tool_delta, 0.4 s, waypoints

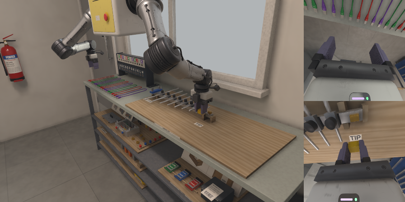R 218 446 926, 0 100 0, 63 0 -78, 26. L -501 346 1653, 0 100 0, 61 0 -79, 94. Base. Camera 1337, -2 38 92, 100 6 0

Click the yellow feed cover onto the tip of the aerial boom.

R555510479500500505474 L500500500 B500500500
